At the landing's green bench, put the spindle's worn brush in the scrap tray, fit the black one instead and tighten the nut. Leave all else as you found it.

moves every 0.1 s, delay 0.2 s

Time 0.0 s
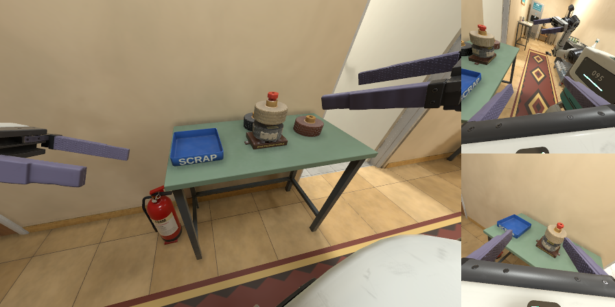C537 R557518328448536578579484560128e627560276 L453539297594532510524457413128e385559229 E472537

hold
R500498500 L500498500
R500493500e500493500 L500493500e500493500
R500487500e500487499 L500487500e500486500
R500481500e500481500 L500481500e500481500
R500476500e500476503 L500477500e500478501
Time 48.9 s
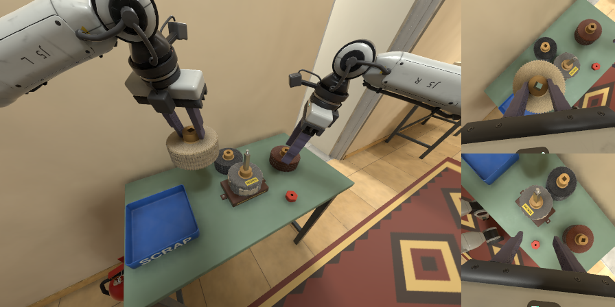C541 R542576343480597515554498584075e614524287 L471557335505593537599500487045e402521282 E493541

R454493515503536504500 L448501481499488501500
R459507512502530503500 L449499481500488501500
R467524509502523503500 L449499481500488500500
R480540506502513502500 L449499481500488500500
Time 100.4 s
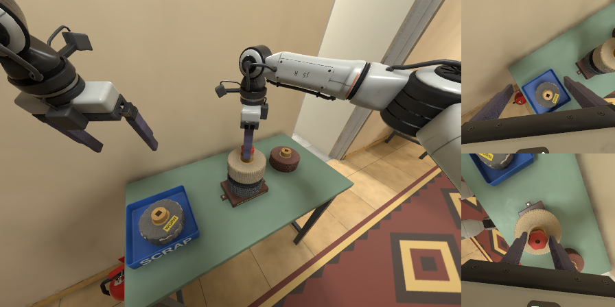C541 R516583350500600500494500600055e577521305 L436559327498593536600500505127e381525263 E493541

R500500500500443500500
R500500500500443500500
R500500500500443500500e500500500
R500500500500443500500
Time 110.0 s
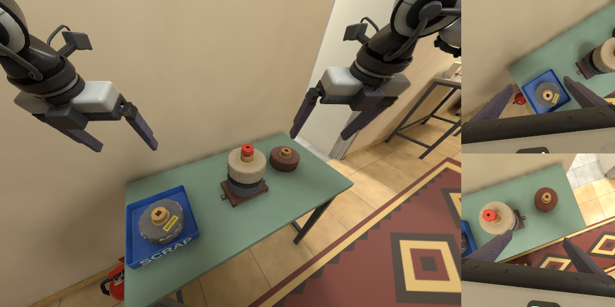C541 R561557336500595532600501497127e622512274 L436559327498593536600500505127e381525263 E493541

hold
hold
hold
hold
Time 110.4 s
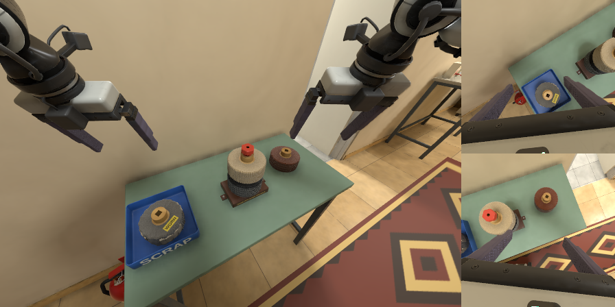C541 R561557336500595532600501497127e622512274 L436559327498593536600500505127e381525263 E493541

done
